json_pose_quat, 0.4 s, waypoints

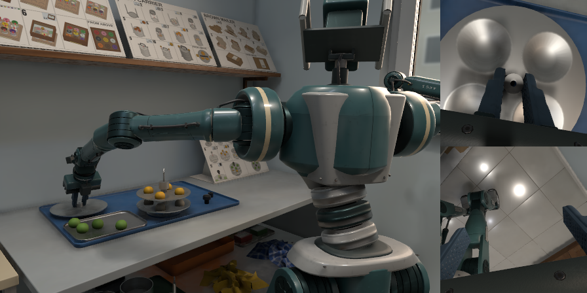R 270 -382 271, 0 0 -100, 0 -100 0, 110. L 514 681 35, 46 20 -87, 41 -91 0, 21. Base. Camera -722 510 419, 95 -26 -15, -26 -97 2
{"right": {"position": [0.270, -0.382, 0.271], "rotation": [0.000, 1.000, 0.000, 0.000], "gripper": 0.110}, "left": {"position": [0.514, 0.681, 0.035], "rotation": [0.052, -0.945, -0.201, -0.253], "gripper": 0.021}, "base": [0.000, 0.000, 0.000]}

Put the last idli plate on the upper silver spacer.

{"right": {"position": [0.269, -0.382, 0.271]}, "left": {"position": [0.510, 0.665, 0.167], "rotation": [0.053, -0.945, -0.201, -0.253], "gripper": 0.000}}
